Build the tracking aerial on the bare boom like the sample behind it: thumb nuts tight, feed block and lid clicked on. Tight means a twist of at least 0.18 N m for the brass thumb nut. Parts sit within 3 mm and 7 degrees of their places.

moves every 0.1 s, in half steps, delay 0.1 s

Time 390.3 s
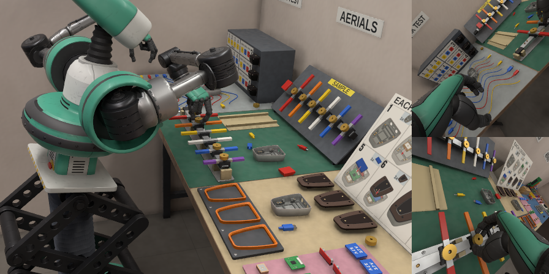C525 R498651608500600501591501459023t515528624i524566625m506567625r490543556l478542551e512589543 L439627696500600500400500494050t515486625i524421625m507420625r490460566l479461559e353610651

R501500498500384500500t500495500i500503500m500503500r500498506l500499503
R499498497500386500500r500499504l501498505
R499500497500386500500r500499507l500500503e541504398
R501500498499386502500i500501500r500499505l500500503
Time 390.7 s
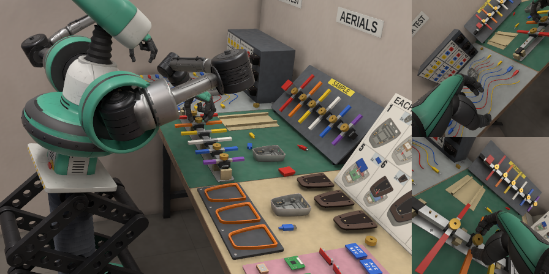C525 R498651608500600501591500541033t515523624i524570625m506571625r490541561l478540555e521586526 L439627696500600500400500494050t515486625i524421625m507420625r490460566l479461559e353610651

R503500497501386503500r500499503l500500502e526522403
R503500499502394501500r500500502
R503498499502404501500r500500501
R502498501501410503500l501500501
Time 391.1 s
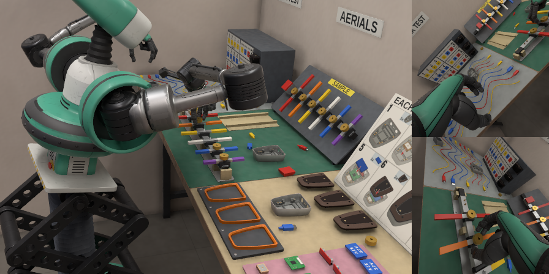C525 R498651607500600500532500595034t515522624i524571625m506571625r490540565l478540558e527590507 L439627696500600501400500494050t515486625i524421625m507420625r490460566l479461559e353610651

R504500501501414503500
R504500501501414503500
R504500501499408502500l500499501e507586526
R501500503500400500500
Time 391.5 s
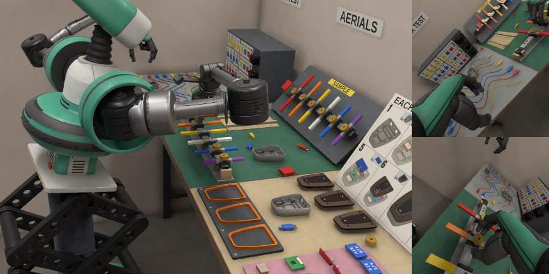C525 R498651607500600500469500595034t515522624i524571625m506571625r490540566l479540559e528598503 L439627696500600501400500494050t515486625i524421625m507420625r490460566l479461559e353610651

R502502501500392500500
R501498503500388500500
R499500502499384502500
R499500502500384500500e464492606
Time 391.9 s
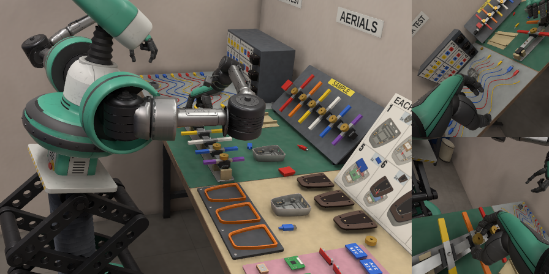C525 R499651607500600500412500547034t515522624i524571625m506571625r490540566l478539560e527611516 L439627696500600501400500494050t515486625i524421625m507420625r490460566l479461559e354610651

R499500502500384500500
R499500502499384497500e447468600
R497504501499384497500e444448592
R500500500500384496500e444442575
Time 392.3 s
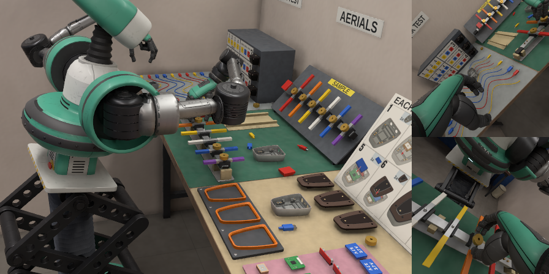C525 R498651608499600501407499464034t515522624i524571625m506571625r490540566l478539560e518609538 L439627696500600501400500494050t515486625i524421625m507420625r490460566l479461559e353610651

R502498501499414497500e456460547
R502498501499460497500
hold
hold
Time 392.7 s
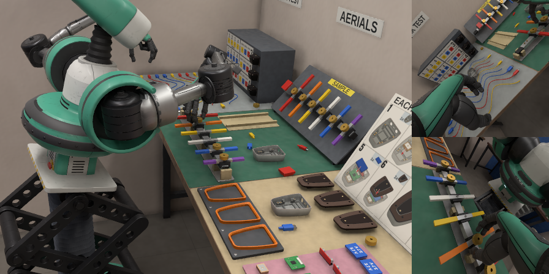C525 R498651608499600501443500418034t515522624i524571625m506571625r490540566l478539560e510601548 L439627696500600501400500494050t515486625i524421625m507420625r490460566l479461559e353610651

Ri500501500m500499500
R500498500499502497500t500506500i500495500m500494500
R500498500500506500500t500511500i500489500m500489500
R501500498500510500500m500495500
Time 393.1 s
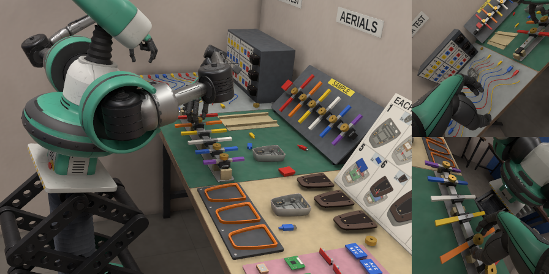C525 R498651608500600500443500418032t515523624i524571625m506570625r490540566l478539560e510600549 L439627696500600501400500494050t515486625i524421625m507420625r490460566l479461559e353610651

R501500498500516500500t500504500i500496500m500495500
R501500498500530500500t501503499i499500500m500497499
R501500498500548500500t502511497i499497499m500493498r500500498l501501498e523500474
R501502498500576500500t503518494i498493498m499490496r500500497
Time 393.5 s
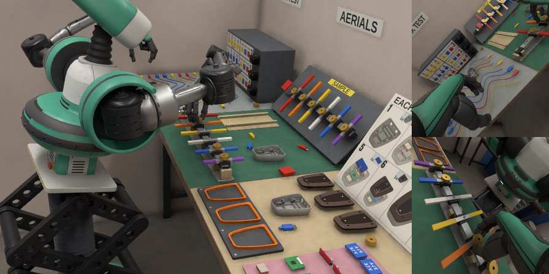C525 R498651608500600500432500427020t514529625i524564625m507564626r490540566l478539560e512601547 L439627696500600501400500494050t515486625i524421625m507420625r490460566l479461559e353610651

R503500499500602500500t503519493i499492497m499489495r500500497l501500497e550502425
R501500498502614501500t502520493i499491497m499488495r500500497l501500497
R501500498502616501500t502519494r500500497e551492395
R501498498502618501500r500500497l500500498
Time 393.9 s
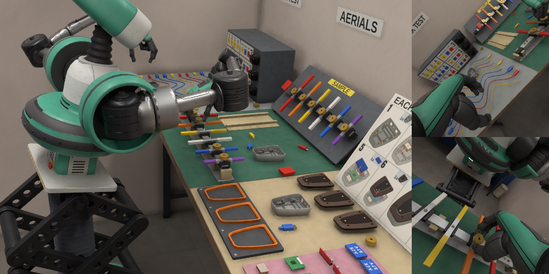C525 R499651608501600500401501485017t515531624i524563625m506564625r490540563l479539556e521601533 L439627696500600501400500494050t515486625i524421625m507420625r490460566l479461559e353610651

R501498498500618500500r500500497l500500498e528468393
R501498498502614501500
R501498498502610501500r500501497l500501498e501436425
R500500500502598501500
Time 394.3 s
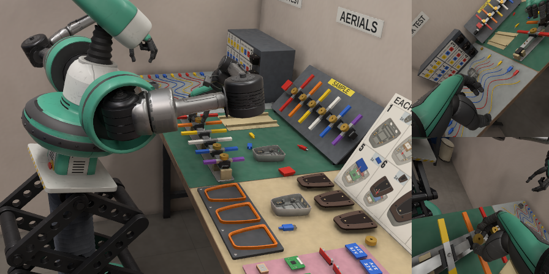C525 R499651607500600500423501564017t515531624i524563625m506564625r490540559l479540554e527595512 L439626696500600500400500494050t515486625i524421625m507420625r490460566l479461559e353610651

R500498500502584501500
R500498500503574499500t501519494r499501499l500501499e462400498
R498498499501570498500e441380520
R498498499500568500500t501515495i499494498m500490496r500501499l500501499
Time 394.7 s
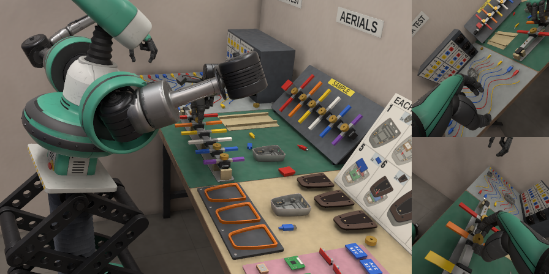C525 R498651607500600501477499597017t515531624i524562625m506563625r490541557l479541552e523578505 L439627696500600501400500494050t515486625i524421625m507420625r490460566l479461559e353610651

R498500499499566502500t501513496i499495499m500491497r500501499e453436527
R498500499499570502500e490492520
R498500499500586500500t502514496i499494499r500501499e513526528
R500500500500604500500t503517495i498493498m499489496
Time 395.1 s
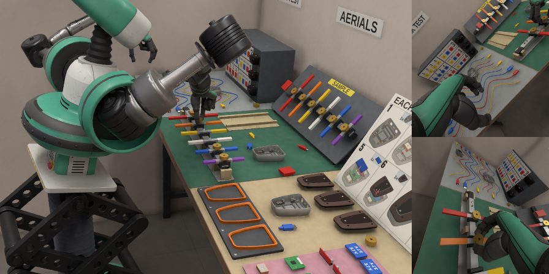C525 R498651607499600500525500597018t514531624i524562625m507564626r490542556l478542551e514564510 L439627696500600500400500494050t515486625i524421625m507420625r490460566l479461559e353610651

R499500502500614500500t503519494i498492497m499488495
R499500502498616499500t502519494e450486597
R499500502498616499500
R499500502500618500500e463522591
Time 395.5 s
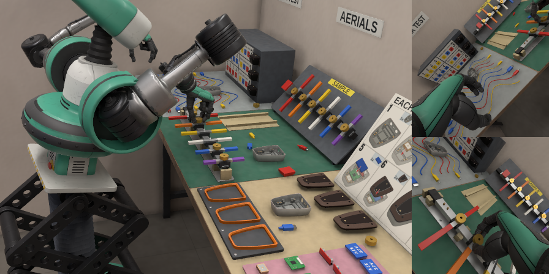C525 R498652608499600501587500550017t515530624i523562625m506563626r490543556l478542551e510564525 L439627696500600501400500494050t515486625i524421625m507420625r490460566l479461559e354610651

R497500501500618500500e497570580
R497500503500616500500e522616571
R499500502499616502500e523638562
R500500500499610502500
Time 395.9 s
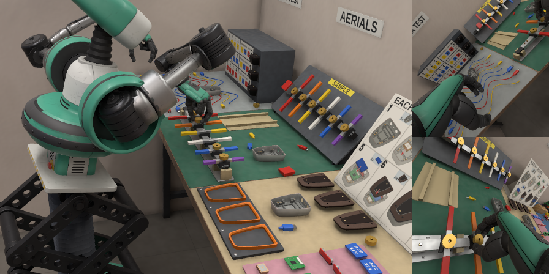C525 R497652608501600502595500467017t514530624i523562625m506563626r490543556l478542551e507577542 L439627696500600501400500494050t515486625i524421625m507420625r490460566l479461559e354610651

R500500500499570502500
R498500499500526500500
hold
Rt502513496i500495499m499491497
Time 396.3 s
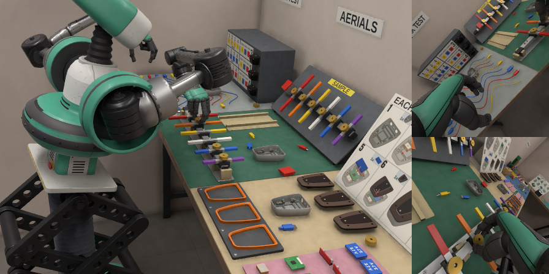C525 R498652608501600501565500424017t514531624i523562625m506563626r490543556l478542551e507590549 L439627696500600501400500494050t515486625i524421625m507420625r490460566l479461559e353610651

hold
hold
hold
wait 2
R498500499500496500500t500507498i499497499m500495498
